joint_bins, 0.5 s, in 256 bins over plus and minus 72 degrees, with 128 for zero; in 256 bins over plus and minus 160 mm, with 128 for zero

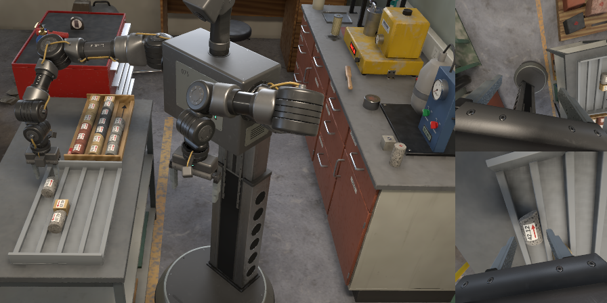R joints 84 55 -117 92 -58 -4 81, 471 -452 910, 0 0 -100, -71 70 0, 59. L joints 134 39 -111 135 -71 29 -155, 384 246 1242, 0 0 -100, 34 -94 0, 110. Torso joints 876. Base. Camera 1066 949 2128, -60 -52 -61, -69 72 5

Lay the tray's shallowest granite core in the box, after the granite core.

118 124 128 119 136 127 124 137 128 128 128 128 128 128 128 255 128 128 128 128
